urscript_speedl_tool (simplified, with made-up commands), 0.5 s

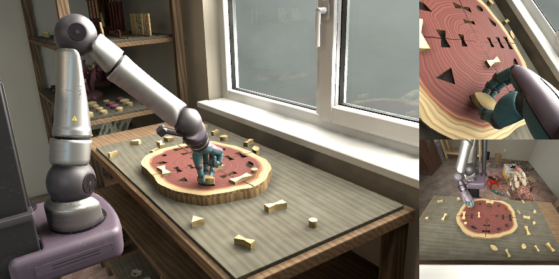R -45 508 1175, 0 100 0, 40 0 91, 21, tips 15 28 124, 23 64 125, 6 63 125, -10 43 56, -22 42 51. Base. Camera 582, -2 31 95, 100 6 0

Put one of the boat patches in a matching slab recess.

speedl(in_tool([-0.001, 0.003, 0.017, -0.01, 0.01, -0.02]), a=5)
rq_move(239)
set_thumb([0.000, 0.000, 0.000])
set_index([0.000, 0.000, 0.000])
set_middle([0.000, 0.000, 0.000])
set_ring([0.000, 0.000, 0.000])
set_little([0.000, 0.000, 0.000])
set_base([0.000, 0.000, 0.000])
